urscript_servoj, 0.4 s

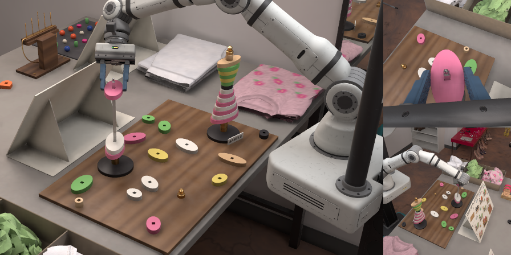R joints -21 51 64 41 87 57, 592 363 289, -49 51 -71, 72 69 0, 51. Torso joints 600. Camera -638 1394 1144, 57 -63 -52, -73 -69 4
servoj([-0.3697, 0.8976, 1.1114, 0.7127, 1.5145, 0.9882])
rq_move(138)
set_torso([0.600])

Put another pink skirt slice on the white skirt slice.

servoj([-0.3685, 1.0188, 1.1493, 0.7233, 1.3930, 0.8831])
rq_move(161)
